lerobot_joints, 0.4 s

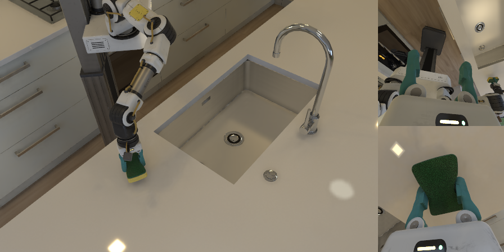R joints 49 85 -66 77 -91 -56 122, 88 -718 978, 2 -25 -97, -94 -33 7, 46. L joints 11 42 76 62 138 -102 -130, 463 -38 1357, 0 0 -100, 0 -100 0, 72. Torso joints 819. Camera 276 -1438 1913, 1 68 -73, 100 -7 -5
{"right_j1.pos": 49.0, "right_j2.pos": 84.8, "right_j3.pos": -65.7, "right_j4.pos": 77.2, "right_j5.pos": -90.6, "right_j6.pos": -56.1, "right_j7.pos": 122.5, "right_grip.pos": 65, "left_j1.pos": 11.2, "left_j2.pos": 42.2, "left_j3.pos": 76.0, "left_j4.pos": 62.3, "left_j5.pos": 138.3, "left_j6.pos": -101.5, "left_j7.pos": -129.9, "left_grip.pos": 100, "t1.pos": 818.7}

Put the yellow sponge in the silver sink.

{"right_j1.pos": 34.3, "right_j2.pos": 79.8, "right_j3.pos": -66.0, "right_j4.pos": 90.7, "right_j5.pos": -88.6, "right_j6.pos": -55.8, "right_j7.pos": 115.0, "right_grip.pos": 63, "left_j1.pos": 11.1, "left_j2.pos": 42.2, "left_j3.pos": 76.0, "left_j4.pos": 62.2, "left_j5.pos": 138.3, "left_j6.pos": -101.6, "left_j7.pos": -129.9, "left_grip.pos": 100, "t1.pos": 818.1}
